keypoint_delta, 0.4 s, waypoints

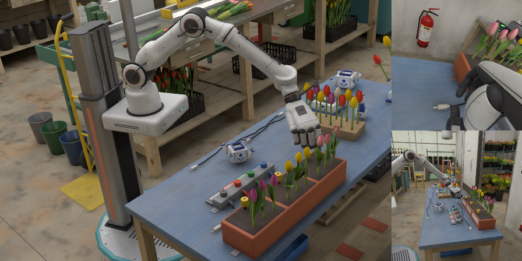R 354 951 1543, 14 99 -1, 17 -4 -98, 10, tips 24 44 155, 25 89 156, 9 61 106, -14 57 94, -30 55 84. Base. Camera 997, -5 47 88, 99 11 0

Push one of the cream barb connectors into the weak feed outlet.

R499506501500499503502499495t500500500i500500500m500500500l500500500 B500500500
